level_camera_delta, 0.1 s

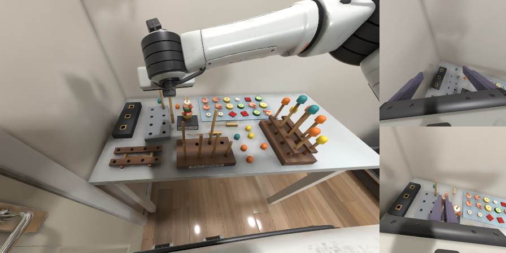R -76 239 408, -14 63 76, 98 1 18, 8. L -216 -24 441, -30 82 49, 85 0 52, 128. Camera 459, 0 74 68, 100 0 0

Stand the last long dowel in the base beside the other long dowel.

R538501463499516499492 L500500500
